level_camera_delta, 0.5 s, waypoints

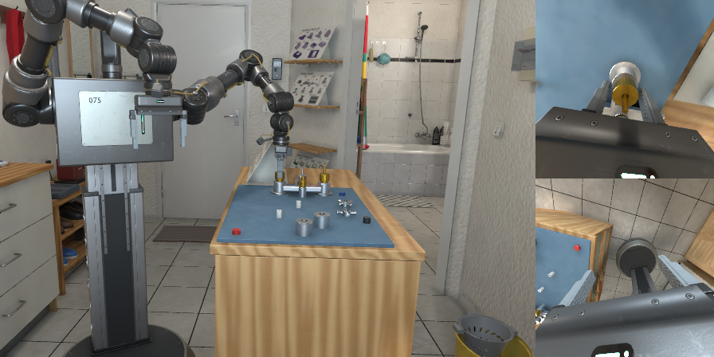R -275 148 1085, 0 100 0, -90 0 -44, 110. L 58 340 1676, 0 100 0, 2 0 100, 50. Base. Camera 1292, 1 21 98, 100 -3 0

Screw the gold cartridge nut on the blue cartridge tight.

R500500500 L499500500500470500500 B500500500
